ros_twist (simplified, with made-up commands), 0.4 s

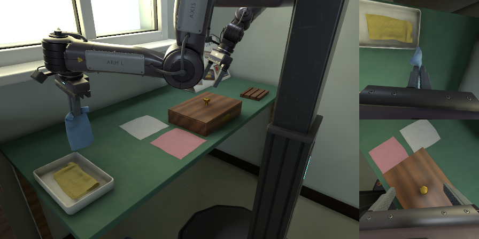R 274 -181 183, 27 38 -88, 82 -57 0, 110. L 451 330 179, 21 -2 -98, 98 -7 21, 4. Base. Camera -196 668 482, 53 -72 -45, -81 -59 0

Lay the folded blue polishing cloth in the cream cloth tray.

right_twist: {linear: {x: 0.000, y: 0.000, z: 0.000}, angular: {x: 0.00, y: 0.00, z: 0.00}}
right_gripper: {position: 0.110}
left_twist: {linear: {x: -0.005, y: 0.110, z: 0.004}, angular: {x: 0.00, y: 0.00, z: 0.00}}
left_gripper: {position: 0.002}
cmd_vel: {linear: {x: 0.000, y: 0.000}, angular: {z: 0.000}}
